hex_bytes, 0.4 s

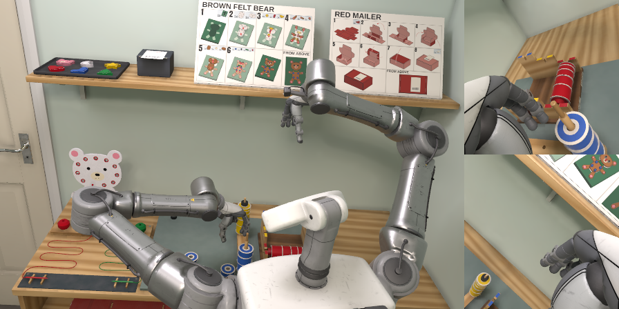R 219 476 1115, 0 100 0, -18 0 98, 104, tips 9 -10 133, 25 112 135, 6 113 135, -11 113 131. L 68 870 1082, 7 100 -4, -81 3 -58, 64, tips 12 -11 134, 26 -90 135, 6 -91 136, -11 -44 71. Base. Camera 1058, 3 46 89, 100 -7 0

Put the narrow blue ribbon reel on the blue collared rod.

7FB80080180080080000080080080080080080080080080080080080077286D92585488B48362B800800800800800800800800800800800800800800800
